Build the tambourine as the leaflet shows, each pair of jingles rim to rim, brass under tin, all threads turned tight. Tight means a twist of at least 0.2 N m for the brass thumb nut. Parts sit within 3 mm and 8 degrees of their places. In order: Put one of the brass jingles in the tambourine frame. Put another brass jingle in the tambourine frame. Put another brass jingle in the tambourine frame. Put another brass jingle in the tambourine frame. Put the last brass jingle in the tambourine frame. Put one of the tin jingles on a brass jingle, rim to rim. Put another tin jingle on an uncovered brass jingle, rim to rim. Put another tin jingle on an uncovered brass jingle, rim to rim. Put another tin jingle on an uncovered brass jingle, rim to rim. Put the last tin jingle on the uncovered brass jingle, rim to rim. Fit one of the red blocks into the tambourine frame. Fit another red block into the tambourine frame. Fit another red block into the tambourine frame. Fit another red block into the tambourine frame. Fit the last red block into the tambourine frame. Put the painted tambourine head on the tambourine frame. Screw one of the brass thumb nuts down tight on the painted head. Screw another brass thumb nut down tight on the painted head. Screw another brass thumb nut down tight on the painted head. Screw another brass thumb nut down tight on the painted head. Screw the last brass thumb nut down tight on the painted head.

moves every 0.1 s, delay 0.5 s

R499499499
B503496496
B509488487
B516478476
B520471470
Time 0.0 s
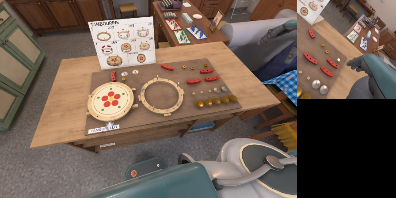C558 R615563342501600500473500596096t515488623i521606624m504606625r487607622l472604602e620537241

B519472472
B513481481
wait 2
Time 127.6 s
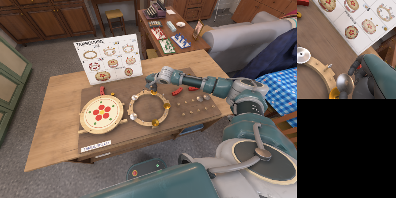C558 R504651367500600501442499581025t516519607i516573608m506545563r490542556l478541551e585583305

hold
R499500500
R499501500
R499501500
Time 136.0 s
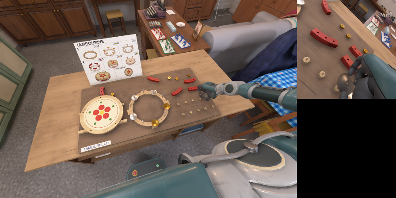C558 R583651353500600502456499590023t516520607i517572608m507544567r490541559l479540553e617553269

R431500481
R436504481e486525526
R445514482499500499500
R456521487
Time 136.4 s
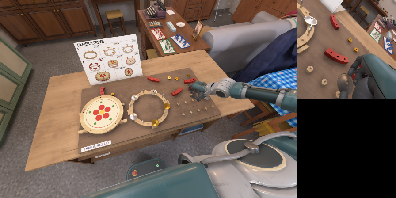C558 R566647348500600501456499590023t516520607i517572608m507544567r490541559l479540553e617554270

R475526491
R491522496
R500513498
hold
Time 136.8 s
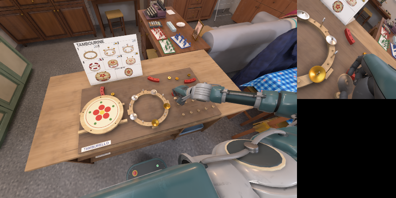C558 R539648341500600501457499590023t516520607i517572608m507544567r490541559l479540553e613563278

hold
hold
hold
hold
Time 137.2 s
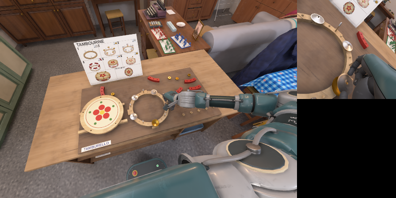C558 R528658337501600500457500590023t516520607i517572608m507544567r490541559l479540553e607573285

R501500499
hold
R501500499
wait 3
R498500500
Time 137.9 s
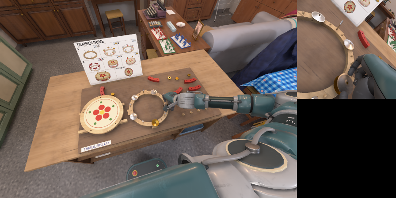C558 R528658337501600500457500590023t516520607i517572608m507544567r490541559l479540553e607573285

R497500500
R497501500
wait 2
R500501499
R500503499
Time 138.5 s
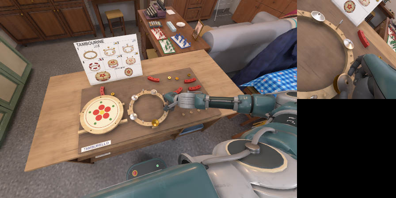C558 R528658338501600500457500590023t516520607i517572608m507544567r490541559l479540553e607573285

R499505499
hold
R499501499
R500500499
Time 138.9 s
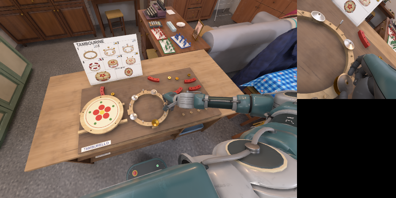C558 R528659338501600500457500590023t516520607i517572608m507544567r490541559l479540553e607574285

hold
hold
R499503499
R499506499
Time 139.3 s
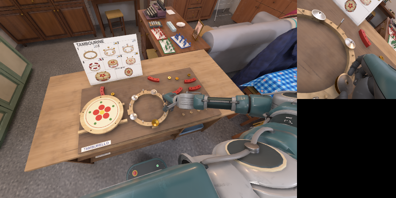C558 R528660338501600500456500590023t516520607i517572608m507544567r490541559l479540553e607575286

R499506499
hold
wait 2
Rt500503499i501497499
Rt500501500i500499500
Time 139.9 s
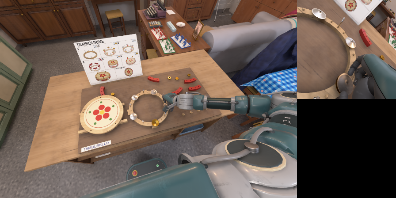C558 R528662338501600500457500590023t516520607i517572608m507544567r490541559l479540553e606576286

Rt500499500i500501500
Rt500498500i500502500
Rt498497500i499503500
R499498499t499497500i499503500
R499493498t500496502i499505501m500500502r500500502l500500502
R500484498t501498501i500504500m500500505r500500503l500500503
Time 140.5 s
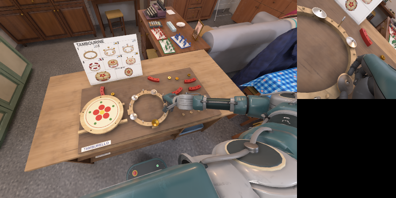C558 R528662338501600500457500590023t516520607i517572608m507544567r490541559l479540553e606576286

R503471500i500502500m500500505r500500504l500500503
R509461502500499500500m500500504l500500503
R528467508500498500500m500500503r500500502
R547481512500497500500r500500502l500500502
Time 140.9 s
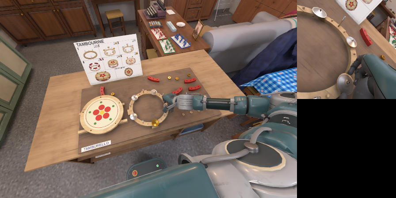C558 R528662338501600500457500590028t515517607i516575608m507544567r490541559l479540553e606576286

R560492516500496500500
R562496517500496500500r500499501
R561499517500496501500r500499501l501499501
R559500516501497500500
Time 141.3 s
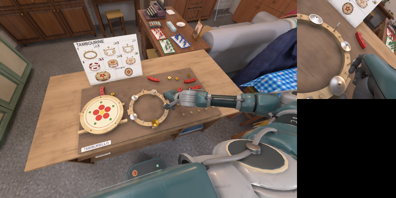C558 R530652338501600500456500590031t516515608i516579608m507544572r490541563l478540557e609570284

R556500514501497500500
R553499512500497500500
R552500511500496500500
R553500512501496500500
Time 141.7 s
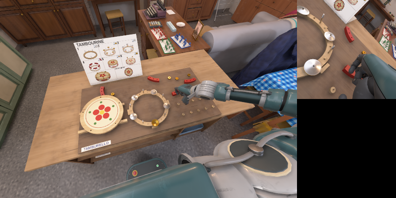C558 R551647344501600500452500588031t516515608i516579608m507544574r490541565l478540559e615558274

R552504512501496500500
R547513511500496500500
R537522509500496500500
R521524505
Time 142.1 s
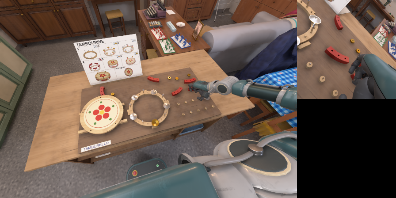C558 R574648351501600500448500585031t516515608i516579608m507544574r490540566l479539560e617553269

R508520501
R500510499501499499500
hold
R499499499
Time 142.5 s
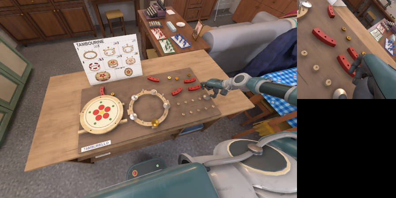C558 R595650356500600500444500583031t516515608i516579608m507544574r490540566l479539560e617555270

hold
hold
R498503499
R498508499501500501500
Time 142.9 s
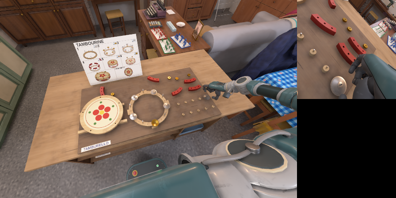C558 R601658357500600500442500581031t516515608i516579608m507544574r490540566l479539560e615560274

R498513498
R499515499
R498514499
R499510499
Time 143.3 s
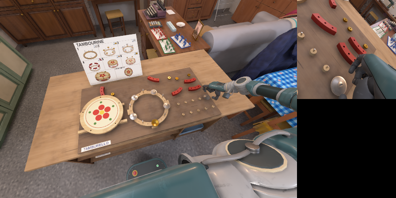C558 R601658357501600501441500581031t516515608i516579608m507544574r490540566l479539560e615560274

R499505498
hold
hold
hold
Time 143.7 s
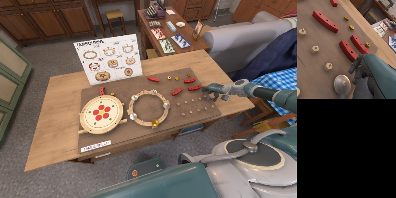C558 R601663357500600501441499581031t516515608i516579608m507544574r490540566l479539560e614562276

Rt500501499i500499499
Rt500504498i500495499
Rt500504499
Rt501505499i501495500
Ri500499500
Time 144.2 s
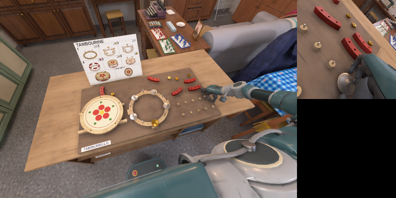C558 R600666357500600501441499581031t516515608i516579608m507544574r490540566l479539560e613564277

Rt500502499i500498499
Rt500503500i501496499m500500497r500500498l500501498
R499499499r500500497l500500497
R499495499m500500497
R499492499t500504499i500496499m500500497r500500497l500500498
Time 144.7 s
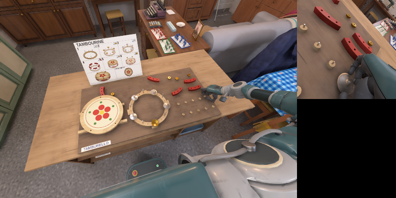C558 R600666357500600501441499581025t516519606i516574608m507544574r490540566l479539560e613564277

R499488499i500496499m500500497l500501498
R499485499m500500497r500501498
R498474499
R494464497500499500500
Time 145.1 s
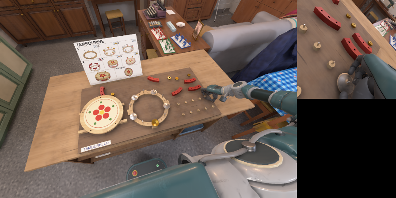C558 R600666357500600501441499581025t516519607i517574608m507544571r490540563l479539557e613564276

R477462488
R458470478
R444482471500498500500
R440492469
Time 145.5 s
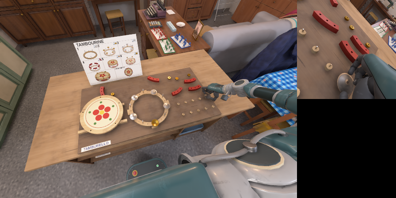C558 R600661357500600501441499581024t516519607i516574608m507544568r490541561l479540555e614562275

R444498471
R450499475499499500500
R455499477
R454500476
